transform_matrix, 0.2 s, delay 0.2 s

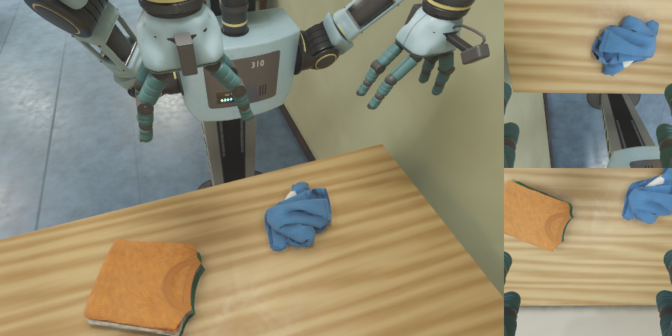R 432 -153 1316, 0 0 -100, 0 100 0, 112, tips 19 -66 131, 19 66 131, -19 66 131, -19 -66 131. L 406 214 1255, 0 0 -100, 0 -100 0, 112, tips 19 66 131, 19 -66 131, -19 -66 131, -19 66 131. Base. Camera 720 -169 1567, -57 19 -80, 30 95 1
right matrix: -1.000 0.000 -0.004 0.432 0.000 1.000 -0.001 -0.153 0.004 -0.001 -1.000 1.316; gripper: 0.112; thumb: 0.019 -0.066 0.131; index: 0.019 0.066 0.131; middle: -0.019 0.066 0.131; ring: -0.019 -0.066 0.131
left matrix: 1.000 0.000 -0.004 0.406 0.000 -1.000 -0.002 0.214 -0.004 0.002 -1.000 1.255; gripper: 0.112; thumb: 0.019 0.066 0.131; index: 0.019 -0.066 0.131; middle: -0.019 -0.066 0.131; ring: -0.019 0.066 0.131
base: 0.000 0.000 0.000

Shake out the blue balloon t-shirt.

right matrix: -1.000 0.000 -0.001 0.429 0.000 1.000 0.000 -0.153 0.001 0.000 -1.000 1.317
left matrix: 1.000 0.001 -0.002 0.403 0.001 -1.000 0.000 0.213 -0.002 0.000 -1.000 1.256
base: 0.016 0.006 -0.005
